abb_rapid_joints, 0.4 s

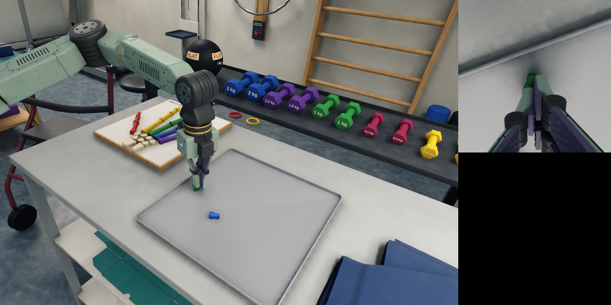R joints 8 109 96 89 71 84 -166, 559 -445 33, 0 0 -100, 95 -32 0, 0. Torso joints 569. Base. Camera 126 -839 511, 68 48 -55, 60 -80 5
MoveAbsJ [8.3,109.4,96.5,89.1,70.6,84.1,-166.4], vmax, fine, tool0;
g_MoveTo 0.0;
Set_torso [569.1];
Set_base [0.0,0.0,0.0];

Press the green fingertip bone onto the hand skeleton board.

MoveAbsJ [8.0,110.1,95.8,89.1,69.9,84.7,-166.2], vmax, fine, tool0;
g_MoveTo 30.0;
